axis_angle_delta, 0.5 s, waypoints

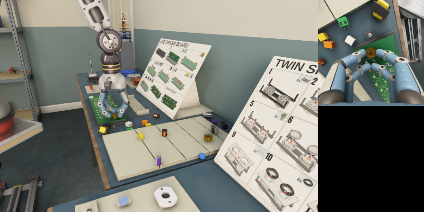R 562 -298 35, 0 -1 -100, -38 92 -1, 21, tips 19 -18 146, 18 18 146, -18 7 143, -18 -8 142. Base. Camera -45 -692 339, 87 32 -37, 35 -94 0

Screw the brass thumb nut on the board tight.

position: -0.4 -1.9 0.0; rotation: 0.00 -0.01 -1.00 60.6; gripper: 0.5; thumb: 0.0 1.1 -0.4; index: 0.0 -1.5 -0.6; middle: 0.0 -0.4 -0.1; ring: 0.0 0.3 -0.1
